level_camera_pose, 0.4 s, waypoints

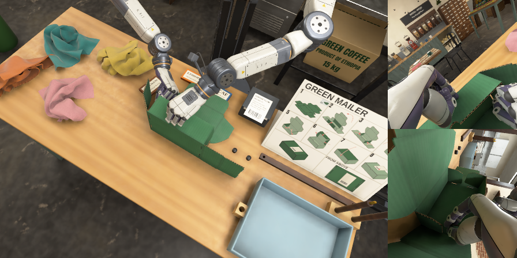R -72 795 464, -46 52 -72, 85 1 -53, 0, tips 10 39 123, 23 47 124, 6 55 126, -10 43 56, -22 41 51. L -23 725 383, -32 94 -13, 72 33 61, 0, tips 21 -44 80, 17 -47 124, 6 -43 74, -10 -41 66, -22 -39 60. Base. Camera 884, 6 90 43, 100 -7 0
R482699366454552428585501447000t500500500i500500500m500500500r500500500l500500500 L494681346468594487572533561000t500500500i500500500m500500500r500500500l500500500 B500500500

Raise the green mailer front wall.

R489691377455553428585500447026t503486500i501519501m501512499r500497506l500498505 L494686346470595488573531561000i499497501
